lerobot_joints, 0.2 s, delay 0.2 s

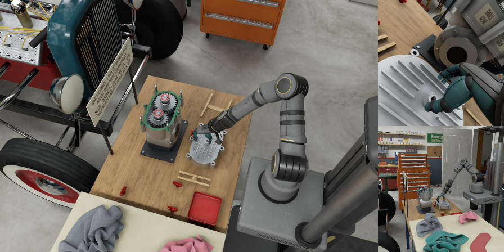R joints 83 53 44 122 41 -10 -96, 410 -201 796, -7 2 -100, 99 -9 -7, 50, tips 12 6 105, 21 68 105, 6 69 105. Torso joints 577. Base. Camera 268 551 2028, 15 -54 -83, -96 -28 1
{"j1.pos": 83.2, "j2.pos": 52.8, "j3.pos": 43.9, "j4.pos": 122.4, "j5.pos": 40.8, "j6.pos": -9.8, "j7.pos": -95.7, "grip.pos": 62, "thumb_x.pos": 12.1, "thumb_y.pos": 5.7, "thumb_z.pos": 104.7, "index_x.pos": 21.2, "index_y.pos": 68.3, "index_z.pos": 105.3, "middle_x.pos": 6.5, "middle_y.pos": 68.7, "middle_z.pos": 105.0, "t1.pos": 576.6, "forward.pos": 0.0, "left.pos": 0.0, "turn_left.pos": 0.0}

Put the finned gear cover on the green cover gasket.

{"j1.pos": 76.1, "j2.pos": 46.4, "j3.pos": 38.7, "j4.pos": 121.8, "j5.pos": 46.9, "j6.pos": -5.6, "j7.pos": -95.0, "grip.pos": 44, "thumb_x.pos": 16.5, "thumb_y.pos": 52.2, "thumb_z.pos": 89.7, "index_x.pos": 18.0, "index_y.pos": 42.6, "index_z.pos": 99.0, "middle_x.pos": 4.6, "middle_y.pos": 44.4, "middle_z.pos": 96.7, "t1.pos": 577.1, "forward.pos": 0.0, "left.pos": 0.1, "turn_left.pos": 0.0}
